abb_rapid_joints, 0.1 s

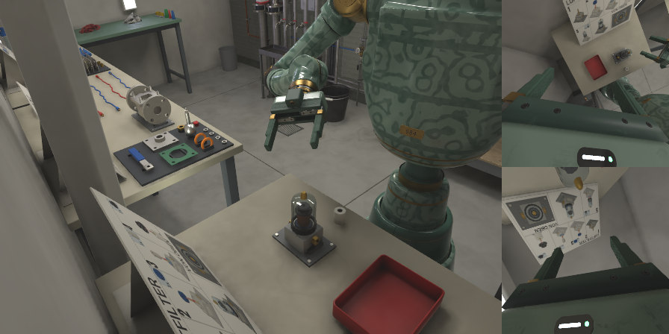R joints 26 41 -40 134 30 -67 69, 476 -114 251, 83 43 -36, -38 90 21, 88. L joints 149 -23 124 65 24 117 -116, 534 234 582, 32 -20 -93, -72 -69 -11, 110. Torso joints 413. Base. Camera 942 282 612, -55 -62 -56, -71 70 -8
T_ROB_R: MoveAbsJ [25.9,40.6,-39.7,134.3,29.9,-66.6,68.8], vmax, fine, tool0;
T_ROB_R: g_MoveTo 88.0;
T_ROB_L: MoveAbsJ [149.0,-22.8,124.3,65.2,23.6,116.7,-116.1], vmax, fine, tool0;
T_ROB_L: g_MoveTo 110.0;
Set_torso [413.4];
Set_base [0.0,0.0,0.0];

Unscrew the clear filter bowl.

T_ROB_R: MoveAbsJ [38.0,32.5,-41.5,127.9,58.7,-96.9,85.6], vmax, fine, tool0;
T_ROB_R: g_MoveTo 83.0;
T_ROB_L: MoveAbsJ [149.1,-22.7,124.3,64.9,23.4,116.9,-116.1], vmax, fine, tool0;
Set_base [0.1,0.0,0.0];
